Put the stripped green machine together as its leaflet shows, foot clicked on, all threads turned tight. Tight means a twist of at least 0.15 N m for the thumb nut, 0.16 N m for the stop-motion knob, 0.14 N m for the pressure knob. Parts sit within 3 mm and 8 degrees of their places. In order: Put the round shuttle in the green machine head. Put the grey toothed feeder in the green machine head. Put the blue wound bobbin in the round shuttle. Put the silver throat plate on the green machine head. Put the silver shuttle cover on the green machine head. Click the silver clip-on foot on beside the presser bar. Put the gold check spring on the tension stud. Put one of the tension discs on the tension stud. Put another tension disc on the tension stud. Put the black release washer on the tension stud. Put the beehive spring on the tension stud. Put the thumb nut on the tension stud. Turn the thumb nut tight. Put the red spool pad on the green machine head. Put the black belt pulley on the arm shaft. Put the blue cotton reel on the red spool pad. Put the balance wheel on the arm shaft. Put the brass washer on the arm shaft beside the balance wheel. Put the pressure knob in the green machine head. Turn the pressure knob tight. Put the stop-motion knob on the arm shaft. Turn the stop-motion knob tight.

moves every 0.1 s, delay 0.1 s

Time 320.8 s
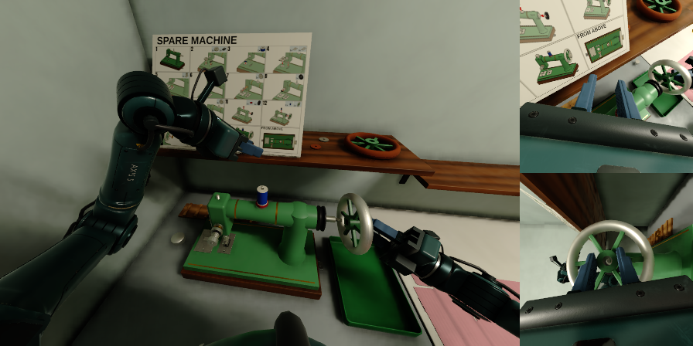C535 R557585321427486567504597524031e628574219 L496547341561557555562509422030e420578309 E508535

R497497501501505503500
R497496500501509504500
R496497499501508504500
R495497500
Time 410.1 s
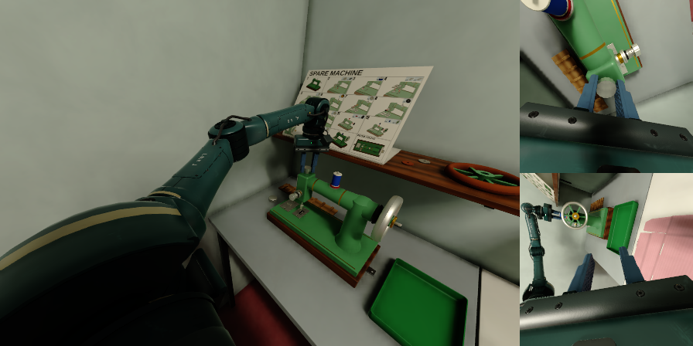C529 R648585241462535586558581493039e606566152 L542577393501600499400501499027e481535352 E550529

L499500503501520499500
L499500503501533499500e499496500
L499500503501544499500
L499500503500534499500
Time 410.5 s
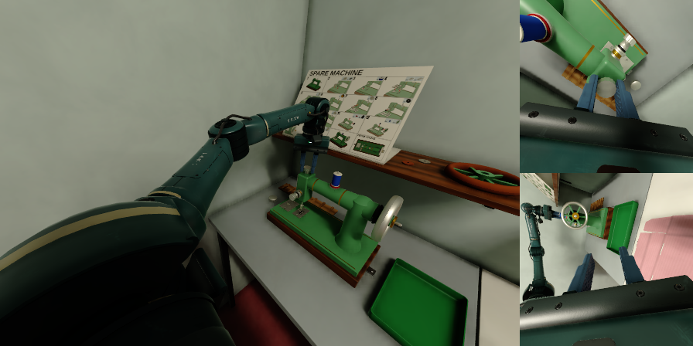C529 R648585241462535586558581493039e606566152 L542577393500600499410501543027e481535352 E550529

L499500503500514499500
hold
hold
hold
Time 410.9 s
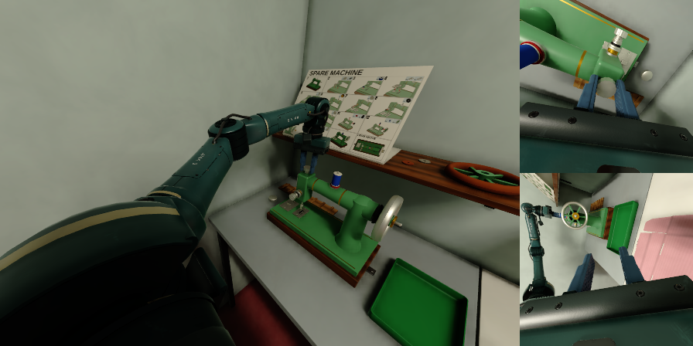C529 R648584241462535586558581493039e606566152 L542577393500600499421501561027e481534352 E550529

L500500501500500500500
hold
hold
hold
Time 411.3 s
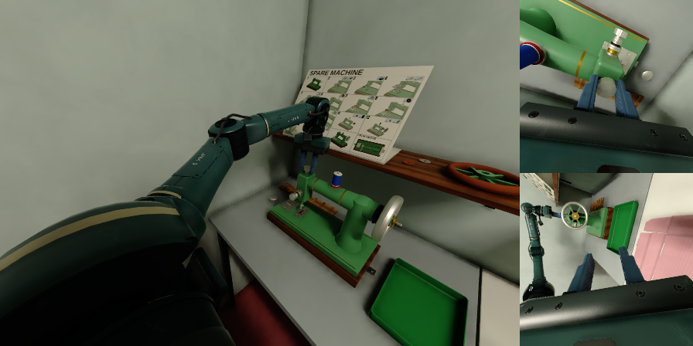C529 R648584241462535586558581493039e606566152 L542577393500600499421501562027e481534351 E550529

L500500500500500500500
hold
hold
hold
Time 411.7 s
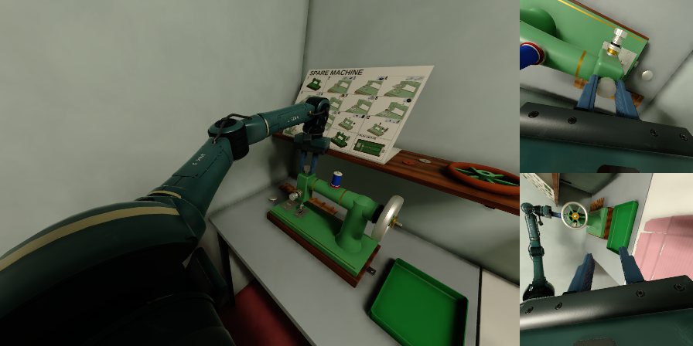C529 R648584241462535586558581493039e606566152 L542577393500600499421501562027e481534351 E550529

L500500502500475500510
L500500503501452500507
L500500502501442500500
L500500500500443500500
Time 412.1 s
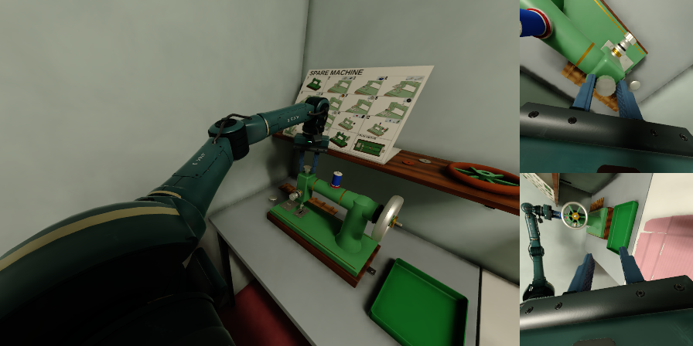C529 R648584241462535586558581493039e606566152 L542577394501600499403501523034e481534351 E550529

L500500500500442500500
L500500500500442501500
L500500500500443501500
L500500500500442501500
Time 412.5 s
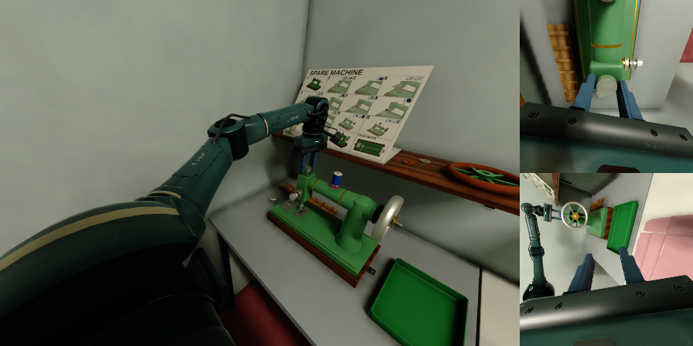C529 R648584241462535586558581493039e606566152 L542577394501600499418500443034e481534351 E550529

L500500500500442501500
L500500500500443500500
L500500500500443500500e499496500
L500500500500443501500
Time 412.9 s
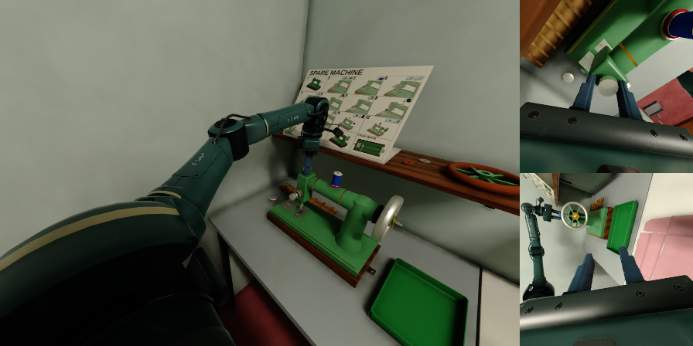C529 R648584241462535586558581493039e606566152 L542577394501600499488499401034e481535351 E550529

L500500500500442501500
L500500499500443501500
L499500500500443501500
L500500500500442501500
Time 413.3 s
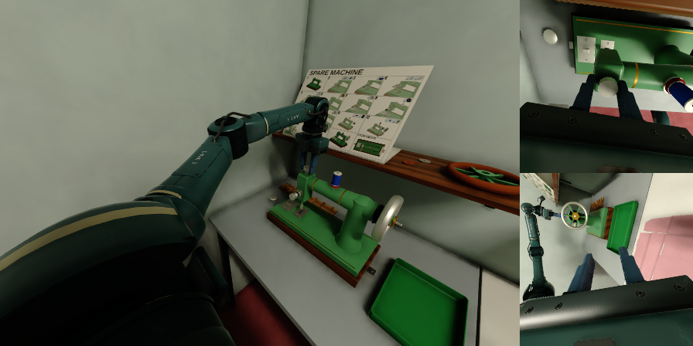C529 R648584241462535586558581493039e606566152 L542577394501600499565499424034e481533351 E550529

L500500500500442501500
L500500500500442501500
L500500500500442501500
L500500500500442501500
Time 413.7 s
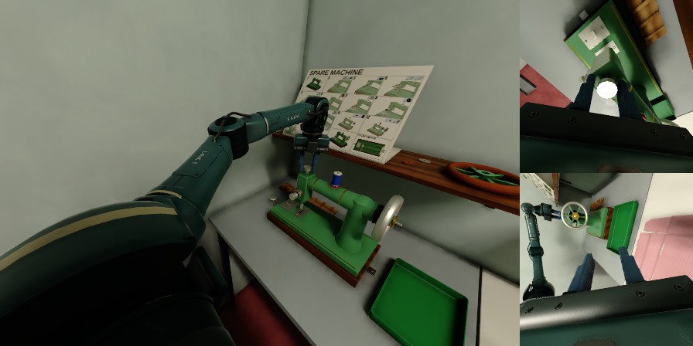C529 R648584241462535586558581493039e606566152 L542577394501600499600499498034e481533351 E550529

L500500500500443501500
L500500500500442501500e499496499
L500500500500442501500
L500500500500443501500
